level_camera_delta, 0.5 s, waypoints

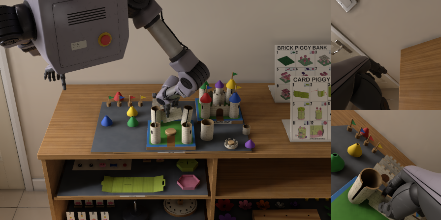R 0 1162 1881, 1 100 -6, -11 6 99, 0, tips 15 39 124, 21 53 125, 5 51 125, -12 43 55, -28 40 51. L -523 1067 2024, 0 100 0, 51 0 -86, 96, tips 15 12 123, 26 -105 124, 5 -106 125, -16 -106 122, -40 -102 103. Base. Camera 1251, 0 52 86, 100 1 0

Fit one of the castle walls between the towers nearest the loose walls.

R500510500500500500500t501513495i500494498m500495497r500500500l500500500 L500500500 B500500500
